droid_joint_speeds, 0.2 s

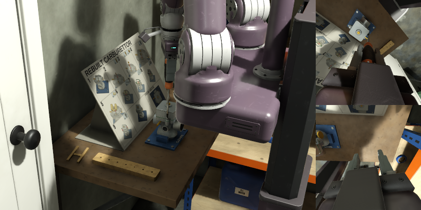R joints 42 12 70 81 0 18 -56, 287 -396 172, -1 1 -100, 23 -97 -1, 50. L joints -58 22 37 88 0 33 -92, 267 -140 266, -1 1 -100, -50 86 1, 32. Torso joints 876. Base. Camera -191 1050 852, 34 -81 -48, -92 -40 3

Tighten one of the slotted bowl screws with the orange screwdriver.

[-0.01, -0.01, 0.00, 0.01, 0.00, 0.00, 0.01, 0.47, -0.01, -0.04, 0.00, 0.03, -0.01, 0.01, 0.72, 0.75, 0.000, 0.000, 0.000, 0.00]
